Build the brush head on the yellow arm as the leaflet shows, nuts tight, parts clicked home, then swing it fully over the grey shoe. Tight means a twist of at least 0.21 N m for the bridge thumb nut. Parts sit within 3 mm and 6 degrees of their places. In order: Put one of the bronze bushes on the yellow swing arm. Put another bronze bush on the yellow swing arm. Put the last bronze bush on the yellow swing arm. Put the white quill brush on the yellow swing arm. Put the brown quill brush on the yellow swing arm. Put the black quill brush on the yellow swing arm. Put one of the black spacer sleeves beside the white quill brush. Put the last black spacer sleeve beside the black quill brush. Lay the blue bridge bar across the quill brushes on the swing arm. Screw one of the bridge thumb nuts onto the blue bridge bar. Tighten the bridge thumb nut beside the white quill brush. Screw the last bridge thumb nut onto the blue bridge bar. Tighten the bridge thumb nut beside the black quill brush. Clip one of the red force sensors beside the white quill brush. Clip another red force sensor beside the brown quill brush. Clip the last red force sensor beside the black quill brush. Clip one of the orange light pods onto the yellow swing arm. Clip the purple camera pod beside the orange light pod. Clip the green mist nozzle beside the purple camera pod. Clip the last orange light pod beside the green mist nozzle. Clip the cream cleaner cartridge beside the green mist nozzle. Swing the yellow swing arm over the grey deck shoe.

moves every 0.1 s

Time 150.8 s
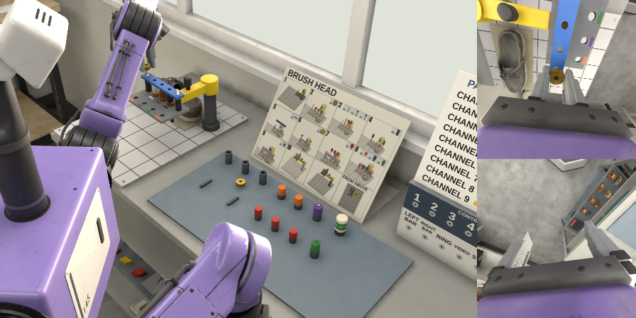C537 R496672353500600500503500600094e444620287 L430686600500600500426500433026e443618519

L500502500
L500504500
L500505500
L500506500
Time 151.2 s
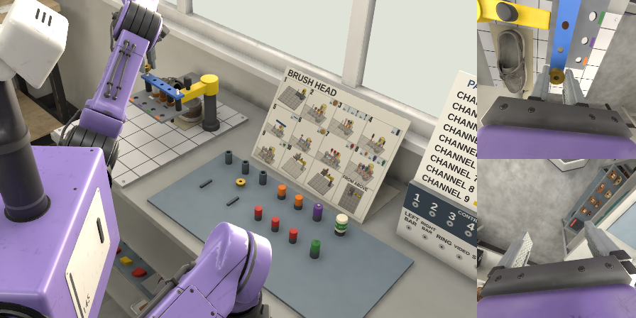C537 R496672353500600500503500600094e444620287 L430687601500600500426500433026e443618519

L500507500
L500507499
L500507499
L500506500
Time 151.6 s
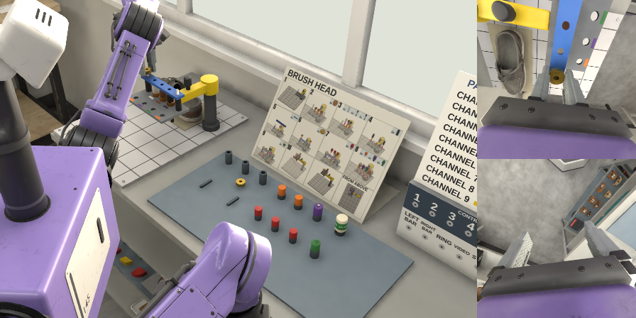C537 R496672353500600500503500600094e444620287 L430689601500600500426500433026e444619519

L500504500
hold
hold
L500502500500504500500
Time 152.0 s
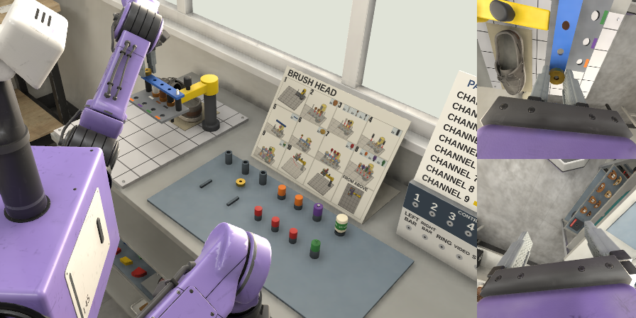C537 R496672353500600500503500600094e444620287 L430690601500600500426500433026e444619520

L500502500500524500500e502501500
L500502500500546500500e502502500
L500502500500563500500
L500502500500569500500e501501500
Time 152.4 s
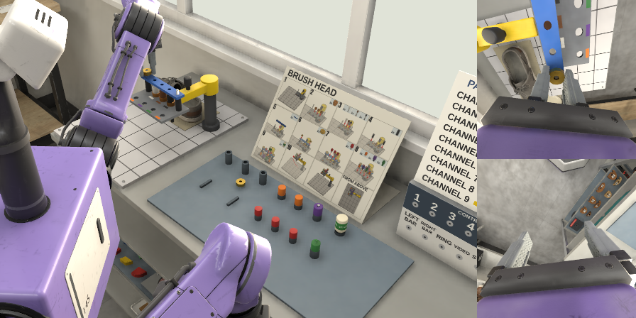C537 R496672353500600500503500600094e444621287 L430690600500600500404500471026e444619520

L500502500500571500500e501500500
L500502500500571500500e505502500
L500502500500571500500
L500502500500571500500e501501500
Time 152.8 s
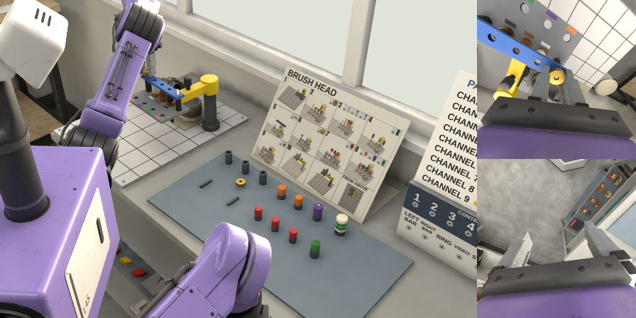C537 R496672353500600500503500600094e444620287 L430690601500600500416500554026e444619520

L500502500500571500500e500500500
L500501500500571500500e503502500
L501501500500571500500e501501500
L501501500500571500500e500500500
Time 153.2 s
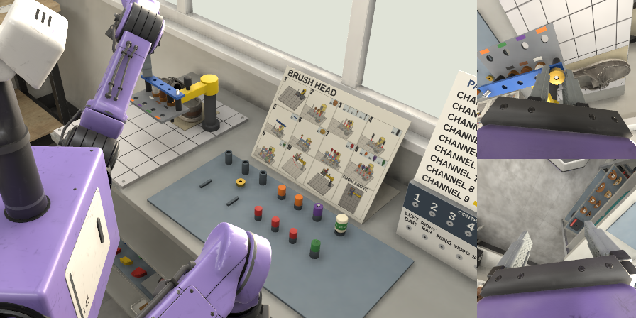C537 R496672353500600500503500600094e444620287 L430690601500600500475500597026e444619520

L501501500500571500500e501500500
L501501500500571499500
L501501500500570499500e500500500
L500501500500570499500e500501500
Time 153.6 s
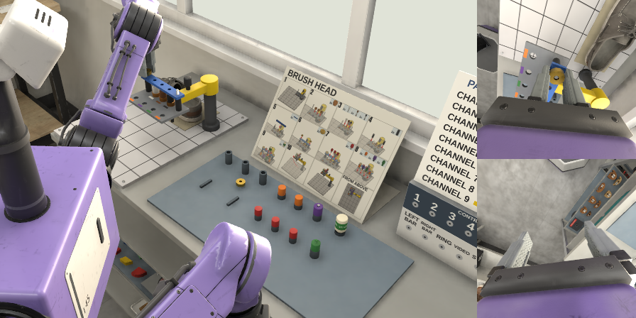C537 R496672353500600500503500600094e444620287 L430690601500600500566500575026e444619520

L500501500500570500500
L500501499500567500500
L500501499500547499500
hold
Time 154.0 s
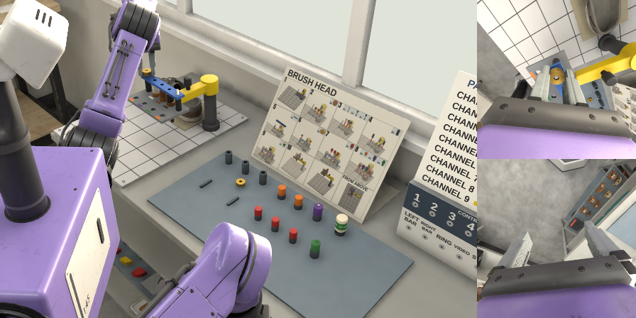C537 R496672353500600500503500600094e444620287 L430690601500600500600500507026e442618519

L500501499500507500500
hold
hold
L500500500
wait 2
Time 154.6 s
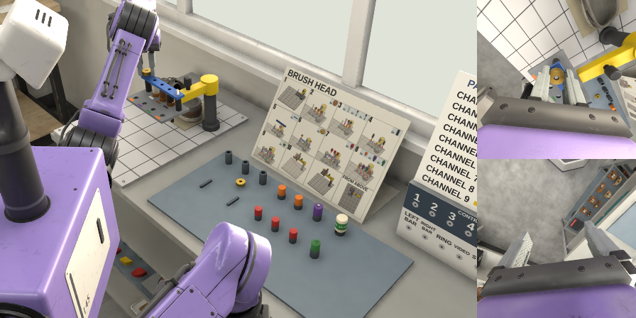C537 R496672353500600500503500600094e444620287 L430690601500600500600500500026e442618519

hold
L500500500500500500512
hold
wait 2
L500499500500498500500
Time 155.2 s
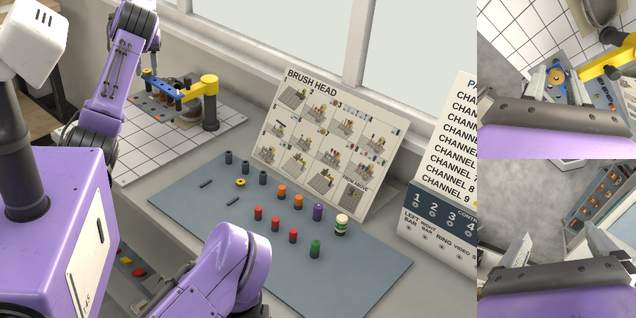C537 R496672353500600500503500600094e444620287 L430690601500600500600500500038e441618519

L500500499500480500500
L500501499500456500500
L500501499500437500500e511506500
L500500500500430500500
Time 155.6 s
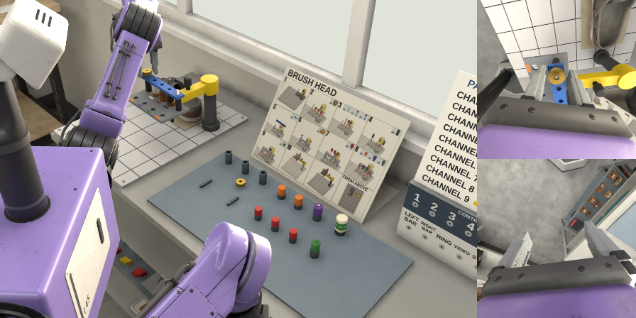C537 R496672353500600500503500600094e444621287 L430690600500600500591500542038e443619519

L500500500500428500500
L500500500500428500500e510507501
L500500500500427500500
L499500500500427500500
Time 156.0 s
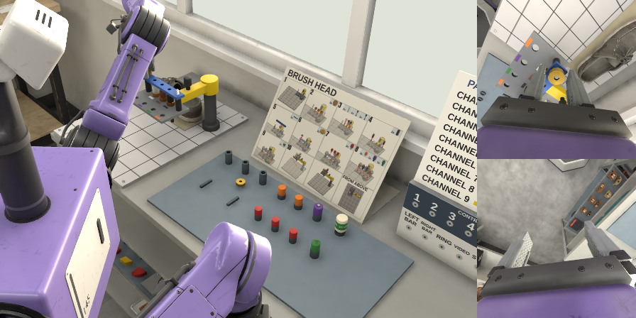C537 R496672353500600500503500600094e444621287 L430690601500600500515500599038e447621520

L500500500500428500500e508506501
L500500500500428499500
L500500500500428500500e508507501
L500499500500428500500
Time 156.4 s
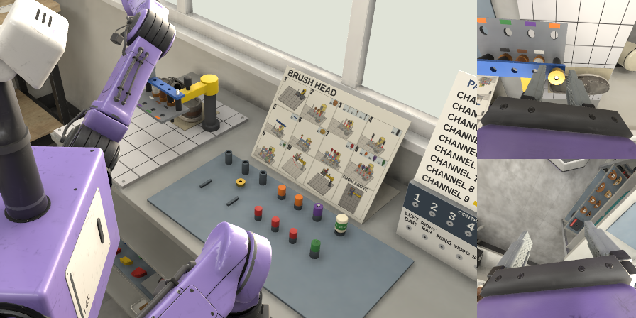C537 R496672353500600500503500600094e444621287 L430690601500600500433500574038e449623520

L500499500499428500500
L500499500500428499500e505505501
L500500500500427499500
L500500500500427500500
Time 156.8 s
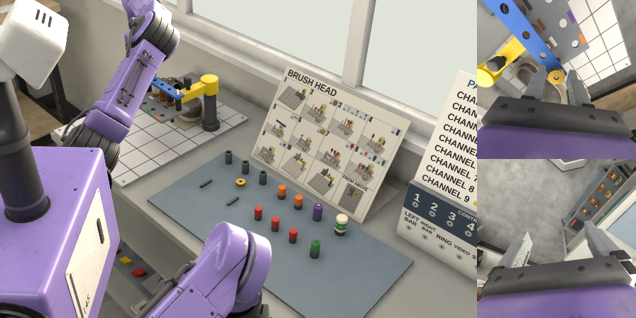C537 R496672353500600500503500600094e444621287 L430690601500600500400500495038e451625520

L500500500500428500500e504504501
L500500500500428500500
L500500500500428500500e505505501
L500500499500427499500
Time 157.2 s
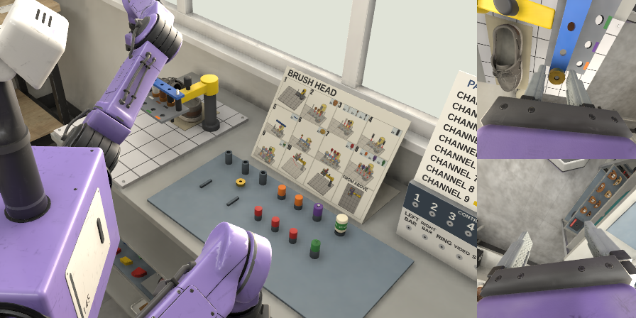C537 R496672353500600500503500600094e444620287 L430690601500600500432500426038e453626520

L500499500500428499500
L499499500500428500500e503504501
L499499500500428500500
L500500500500427500500
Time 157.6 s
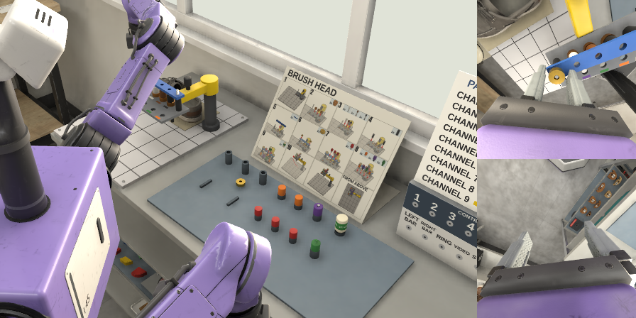C537 R496672353500600500503500600094e444620287 L430690601500600500514500401038e454627521

L500500500500427500500e502503500
L500500500500429500500
L500500500500448500500
L500500499500472500500
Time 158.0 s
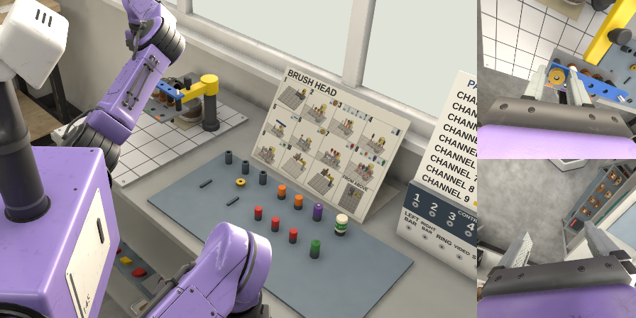C537 R496672353500600500503500600094e444621287 L430690601500600500585500447038e454628521

hold
L500500500500498500500
hold
L500500500
L500500500500500500462
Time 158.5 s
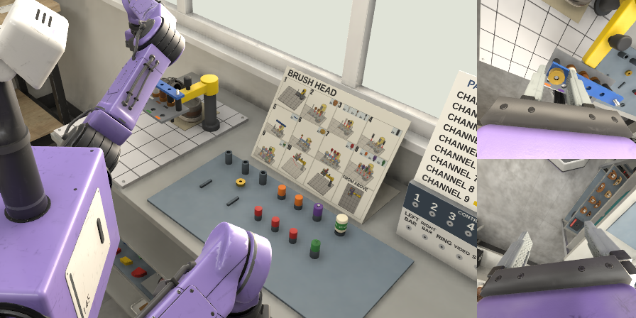C537 R496672353500600500503500600094e444621287 L430690601500600500587500451038e454628521

hold
hold
hold
L500499500500502500500
L500499500500520500500e501501500
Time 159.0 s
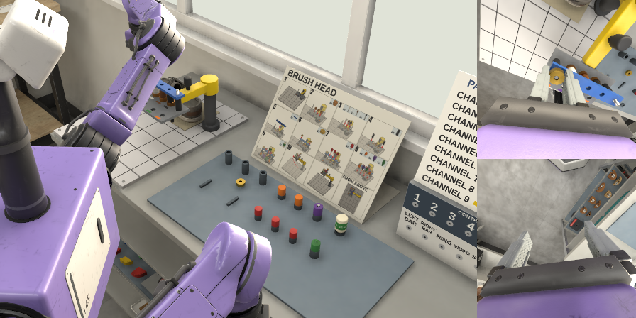C537 R496672353500600500503500600094e444621287 L430690601500600500587500450026e454628521

L500499500500544500500
L500500500500562500500e499499500
L500500500500570500500
L500500500500572500500e499499500
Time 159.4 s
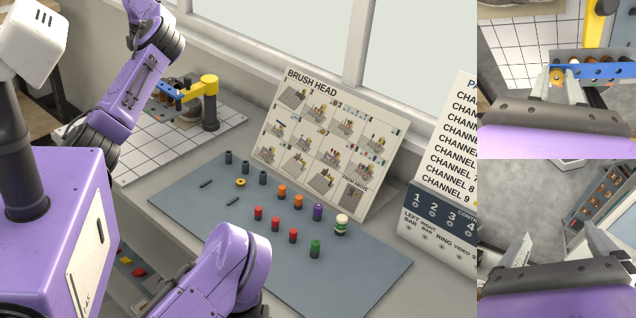C537 R496672353500600500503500600094e444620287 L430690601500600500541500409026e454627521

L500500500500573500500
L500500500500572500500
L500500500500572500500e497497499
L500500500500572500500
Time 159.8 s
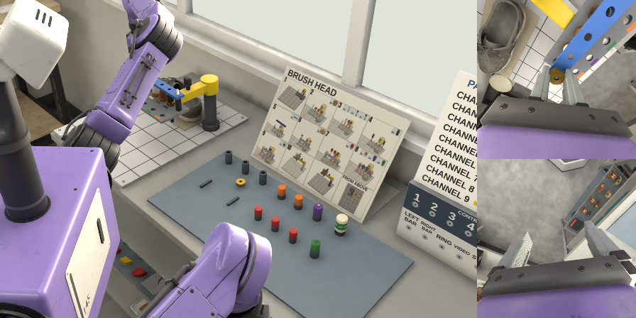C537 R496672353500600500503500600094e444621287 L430690601500600500455500411026e453626520

L500500500500573500500e498498500
L500500500500573500500
L500500500500573500500
L500500500500572500500e497496499
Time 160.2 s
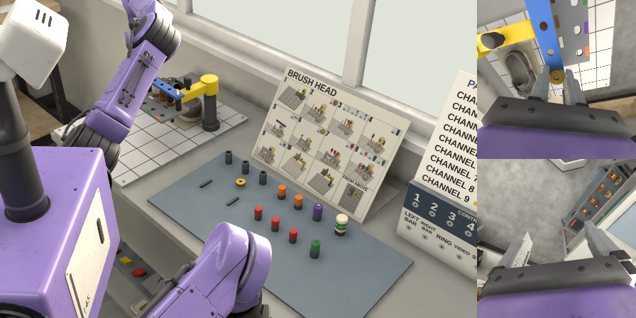C537 R496672353500600500503500600094e444621287 L430690601500600500405500468026e452625520

L500500500500572500500
L500500500500572500500e497497499
L500500500500573500500
L500500500500573500500e496496499
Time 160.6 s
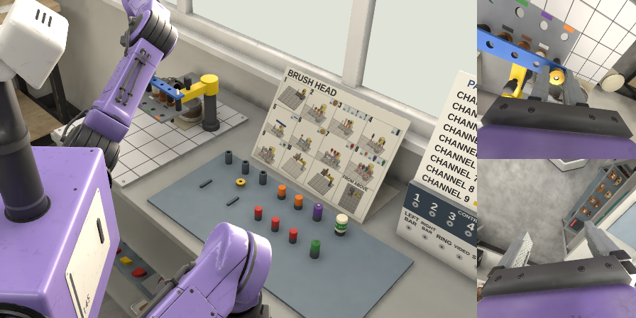C537 R496672353500600500503500600094e444621287 L430690601500600500422500562026e450624520

L500500500500572500500
L500500500500572500500
L500500500500572500500e494495499
L500500500500573500500
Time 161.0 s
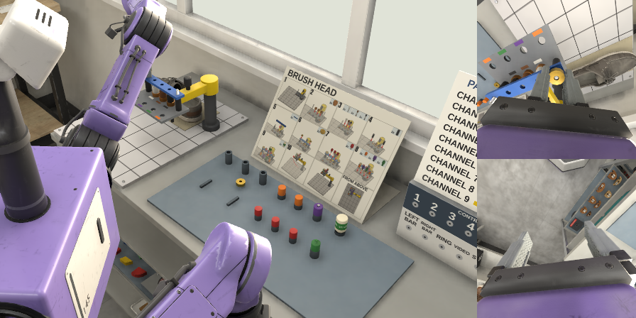C537 R496672353500600500503500600094e444620287 L430690601500600500498500600026e448622520

L500500500500573500500
L500500500500573500500e492494499
L500500500500572500500
L500500499500572500500
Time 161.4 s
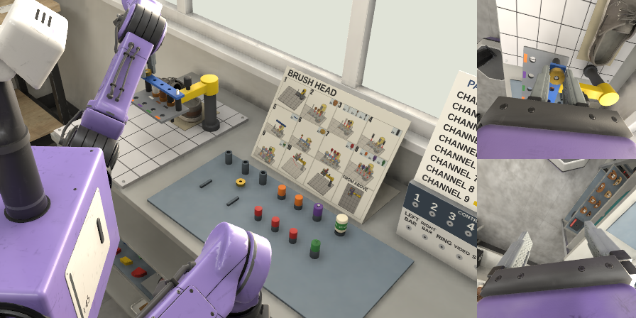C537 R496672353500600500503500600094e444620287 L430690601500600500577500564026e445620520

L500500499500571500500e490494499
L500500499500553500500
hold
L500500499500509500500
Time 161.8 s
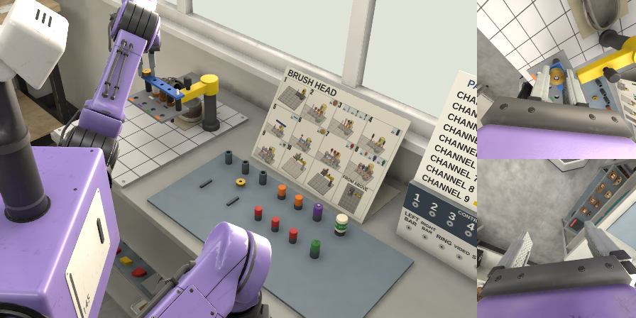C537 R496672353500600500503500600094e444621287 L430691601500600500600500505026e442618519

hold
hold
L500500499500500500512
hold
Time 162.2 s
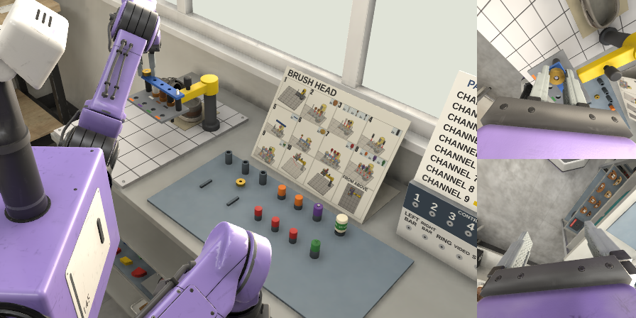C537 R496672353500600500503500600094e444621287 L430691601500600500600500501038e442618519

L500499500500499500500
L500499500500480500500
L500500500500456500500
L500500500500437500500e511506501
